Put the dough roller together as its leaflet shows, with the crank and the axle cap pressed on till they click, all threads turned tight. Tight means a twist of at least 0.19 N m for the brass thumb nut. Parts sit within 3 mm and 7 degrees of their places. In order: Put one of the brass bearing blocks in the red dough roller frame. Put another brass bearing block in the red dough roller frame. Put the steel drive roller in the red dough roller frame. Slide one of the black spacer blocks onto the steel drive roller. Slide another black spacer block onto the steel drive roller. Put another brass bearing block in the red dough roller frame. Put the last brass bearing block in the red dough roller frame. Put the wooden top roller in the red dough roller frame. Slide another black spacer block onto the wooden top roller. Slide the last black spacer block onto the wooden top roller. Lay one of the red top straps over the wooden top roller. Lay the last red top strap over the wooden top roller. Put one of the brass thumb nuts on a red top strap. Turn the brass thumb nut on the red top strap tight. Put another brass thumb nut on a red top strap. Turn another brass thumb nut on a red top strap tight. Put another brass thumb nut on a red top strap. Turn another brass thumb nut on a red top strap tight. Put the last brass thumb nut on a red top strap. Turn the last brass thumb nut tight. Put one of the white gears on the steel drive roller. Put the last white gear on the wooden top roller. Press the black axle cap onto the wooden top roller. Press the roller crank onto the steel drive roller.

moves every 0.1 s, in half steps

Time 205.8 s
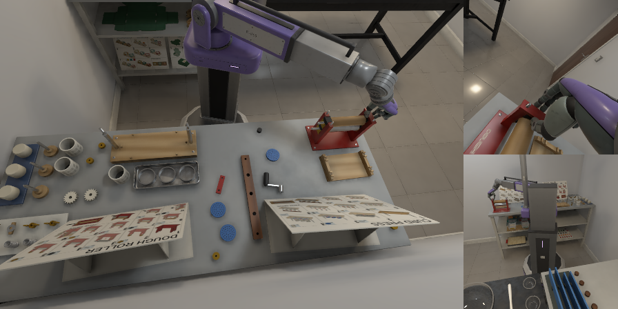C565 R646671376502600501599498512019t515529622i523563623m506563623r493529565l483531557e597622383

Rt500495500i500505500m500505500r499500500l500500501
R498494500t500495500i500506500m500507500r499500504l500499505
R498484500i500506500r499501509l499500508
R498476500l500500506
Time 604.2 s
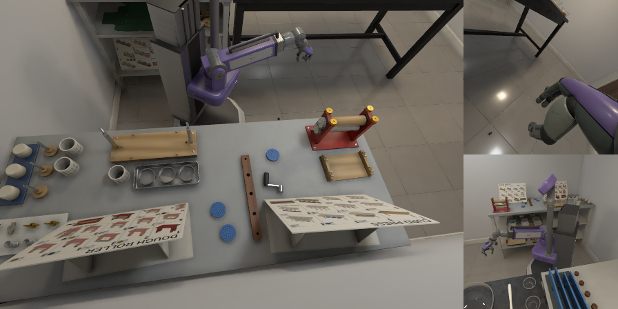C565 R627750545500600500595500531040t515520622i524575623m506575623r491532578l482532570e578705525

R498512500e500514502
R500524500e502526500
R500534498e502538500
R498544498e500546500
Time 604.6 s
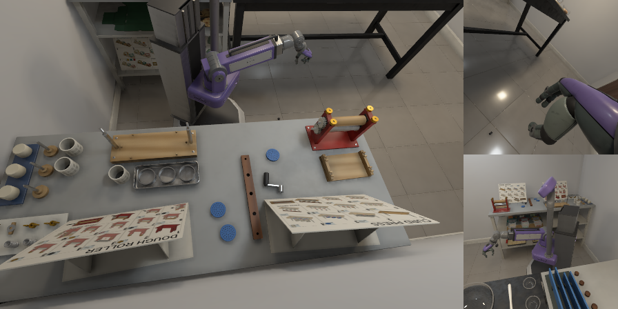C565 R627756545500600500595500531040t515520622i524575623m506575623r491532578l482532570e578710526

R498552498e500552500
R500548500e500548500
R500542500e500544502
R498542500e500546500
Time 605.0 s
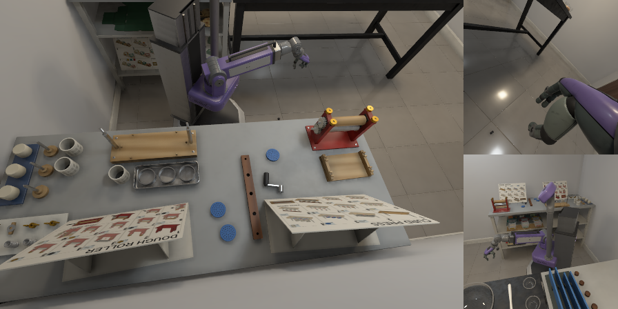C565 R627766545500600500595500531040t515520622i524575623m506575623r491532578l482532570e578720526

R498548498e500550500
R500544498e500546500
R500542500e500544500
R498542500e500544500
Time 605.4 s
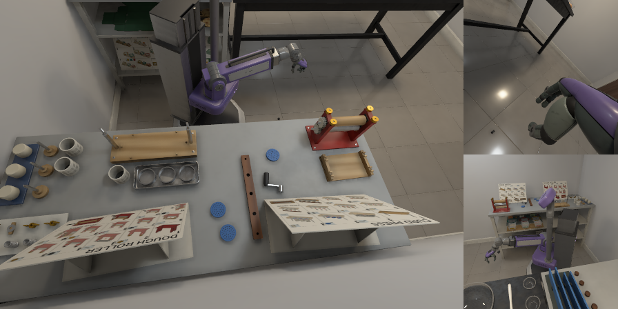C565 R627776545500600500595500531040t515520622i524575623m506575623r491532578l482532570e578730526

R498540500e500542500
R500540498e500542500
R500540498e500542500
R498544498e500546500
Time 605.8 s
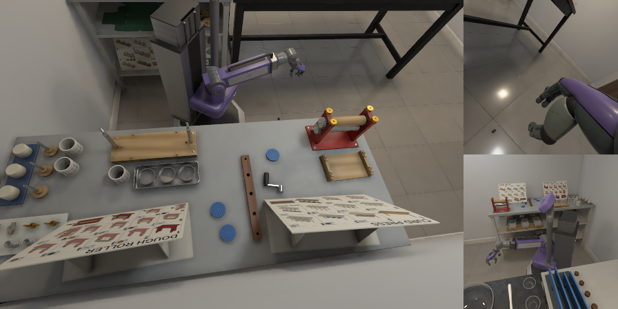C565 R627785545500600500595500531040t515520622i524575623m506575623r491532578l482532570e578739525

R498538500e500540500
R500536500e500538502
R500540500e502542502
R498538500e500540500
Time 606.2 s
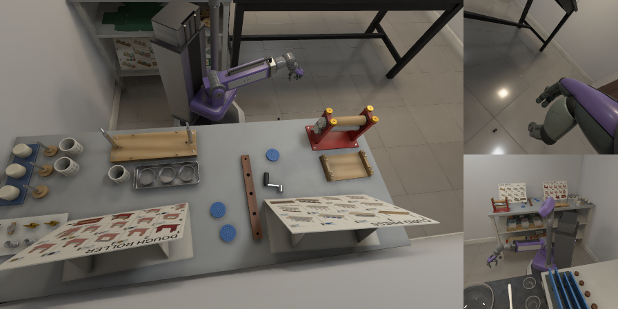C565 R627793545500600500595500531040t515520622i524575623m506575623r491532578l482532570e578747526

R498534498e500538500
R500532498e502536500
R500526500e502532500
R500516500
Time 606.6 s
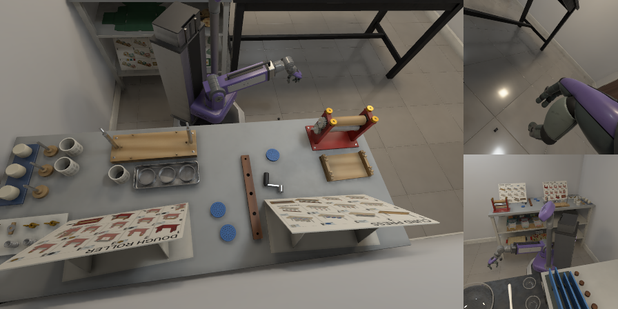C565 R627800545500600500595500531040t515520622i524575623m506575623r491532578l482532570e578755526

hold
hold
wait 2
Ri500501500
Rt500495501i499507500m499493498
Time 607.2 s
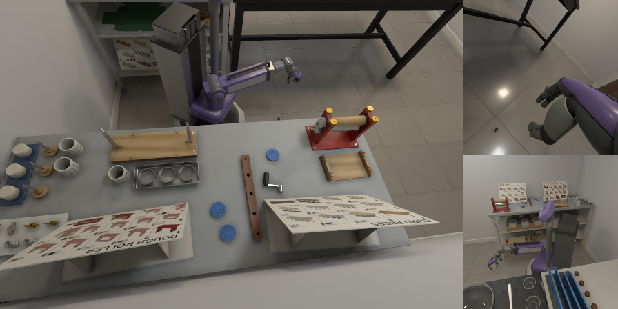C565 R627800545500600500595500531040t515520622i524575623m506575623r491532578l482532570e578755526

Rt500485502i496517499m499480490
Rt500477501i495523497m499468476
Rt500477499i494520496m501471470
Rt500484498i495512496m501483477
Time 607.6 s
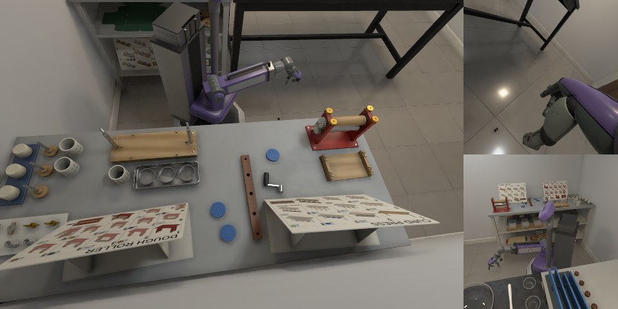C565 R627800545500600500595500531058t515498623i519598620m505543600r491532578l482532570e578755526

hold
Rm500498495
Rm500499497
R502504500500502500500t500503500i500498501
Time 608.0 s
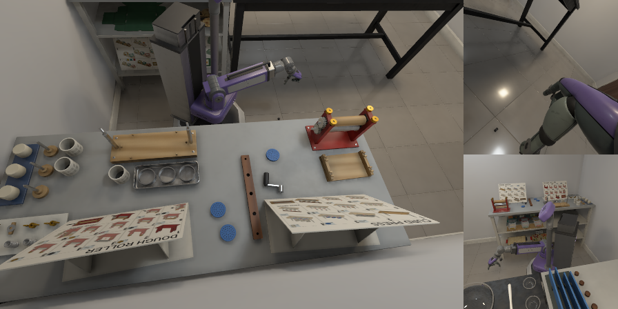C565 R627800545500600500595500531065t515490622i516603619m506537587r491532578l482532570e578755526

R508520499498506502500t500507500i500494502
R516542500495510503500t500510500i500492502
R522562503494512503500t500510500i500491502
R528580504492516503500t500510500i500491502
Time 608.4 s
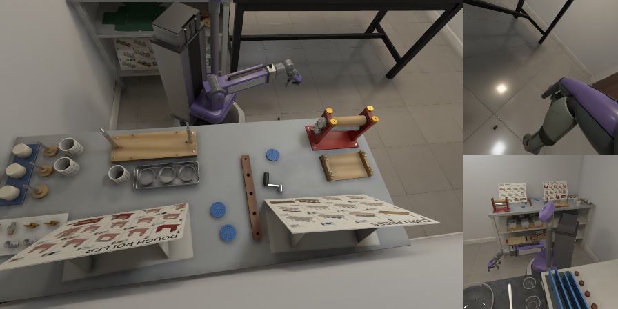C565 R630810545498600497597503524049t515502622i516593621m506536587r491532578l482532570e581761528

R530596504490518503500t500511500i500495501
R532612504490520503500t500510500i500495501
R527624506488520500500t500508500i499493501
R523628507486518498500t500506500i499491501
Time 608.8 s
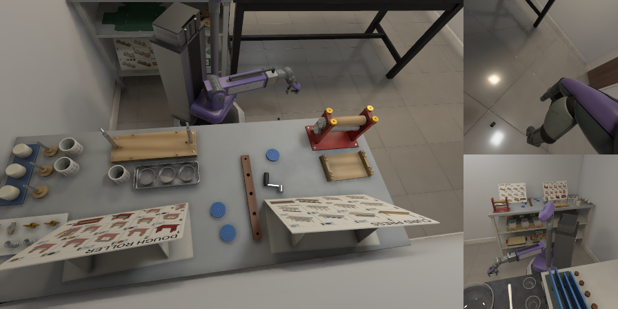C565 R637835546494599489599507510033t515513622i515585623m506536587r491532578l482532570e588779535

R517630508486516496500t500504500i500491500
R513632510488514496500t500504500i500493500
R505634509488510496500t500504500i500497500
R499632508488508496500t500505500i500496500
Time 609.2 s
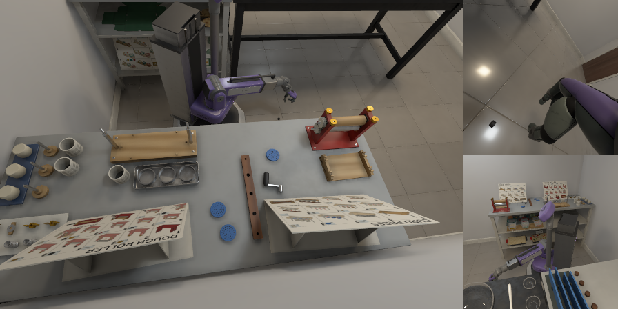C565 R639863547495598481600505500023t515519622i515577623m506536587r491532578l482532570e591802543

R493630509491506495500t501502499i501491499m500500499
R489628509493504495500t500495500i500499500m500500501
R483620510493502495500t500497500i500501500m500500501
R481612507495500495500t499502500i499502500
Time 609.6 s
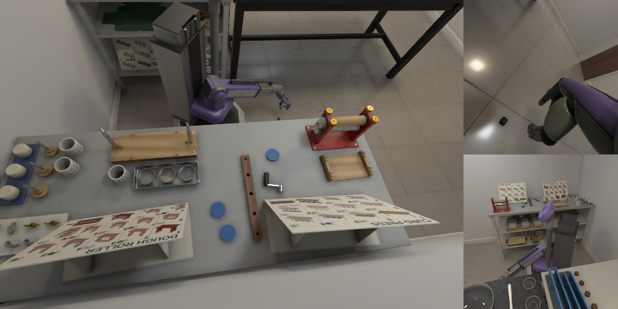C565 R636889549497597475600502497023t515517622i516574623m506536587r491532578l482532570e590826548

R481594505497498495500t501517497i501485498m500499498r501499497l501500499
R481574505496498497500t500501500i500501500m500500499r500500499l500500501
R485554504t500498501i500504501
R490536501
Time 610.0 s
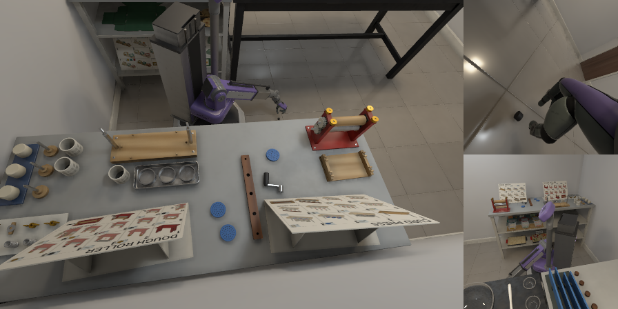C565 R633903550499596473600500498017t515522622i516572623m506536586r491532578l482532570e586842551

R494516501
hold
R500498500
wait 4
R502498502
